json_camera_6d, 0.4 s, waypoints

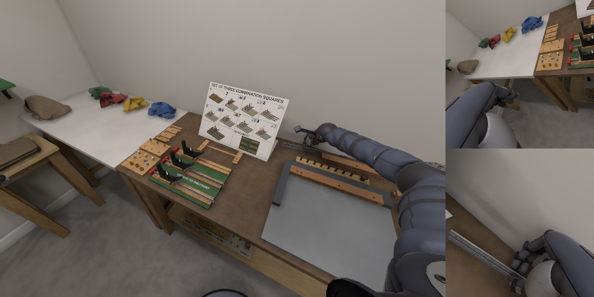R 434 -6 840, 3 68 73, 35 -69 63, 11, tips 15 34 124, 23 60 125, 6 60 125, -10 40 65, -21 39 59. L -437 102 285, 0 74 68, 24 66 -72, 96, tips 15 12 123, 21 -106 124, 4 -106 125, -13 -107 122, -28 -104 102. Base. Camera 576, 0 -74 -68
{"right": {"position": [0.434, -0.006, 0.840], "rotation": [-0.938, -0.234, 0.257, 0.347, -0.693, 0.633], "gripper": 0.011, "thumb": [0.015, 0.034, 0.124], "index": [0.023, 0.060, 0.125], "middle": [0.006, 0.060, 0.125], "ring": [-0.010, 0.040, 0.065], "little": [-0.021, 0.039, 0.059]}, "left": {"position": [-0.437, 0.102, 0.285], "rotation": [0.971, -0.163, 0.174, 0.238, 0.657, -0.715], "gripper": 0.096, "thumb": [0.015, 0.012, 0.123], "index": [0.021, -0.106, 0.124], "middle": [0.004, -0.106, 0.125], "ring": [-0.013, -0.107, 0.122], "little": [-0.028, -0.104, 0.102]}, "base": [0.000, 0.000, 0.000]}

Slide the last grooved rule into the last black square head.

{"right": {"position": [0.474, 0.004, 0.829], "rotation": [-0.938, -0.238, 0.254, 0.346, -0.707, 0.617], "gripper": 0.011, "thumb": [0.015, 0.034, 0.124], "index": [0.023, 0.060, 0.125], "middle": [0.006, 0.060, 0.125], "ring": [-0.010, 0.040, 0.066], "little": [-0.021, 0.039, 0.059]}, "left": {"position": [-0.437, 0.102, 0.285], "rotation": [0.971, -0.163, 0.174, 0.239, 0.657, -0.715], "gripper": 0.096, "thumb": [0.015, 0.012, 0.123], "index": [0.021, -0.106, 0.124], "middle": [0.004, -0.106, 0.125], "ring": [-0.013, -0.107, 0.122], "little": [-0.028, -0.104, 0.102]}, "base": [0.000, 0.000, 0.000]}
